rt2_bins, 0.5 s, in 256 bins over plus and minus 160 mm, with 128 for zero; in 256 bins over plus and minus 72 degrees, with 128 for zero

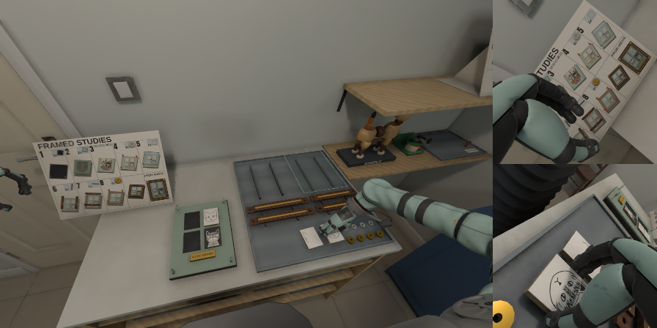R 336 -386 28, -1 0 -100, -5 100 0, 51, tips 13 8 105, 20 72 106, 5 72 105. L 440 446 312, 0 0 -100, -97 25 0, 30, tips 12 -18 104, 17 -61 105, 4 -61 105. Base. Head -12 42. Camera 83 -17 668, 71 -15 -69, -20 -98 0

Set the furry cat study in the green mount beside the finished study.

0 132 158 175 128 128 127 140 128 128 128 127 127 128 128 128 128 128 128 128 128 128 128 158 128 128 128 128 128 128 128 128 128 128 128 128 128 128
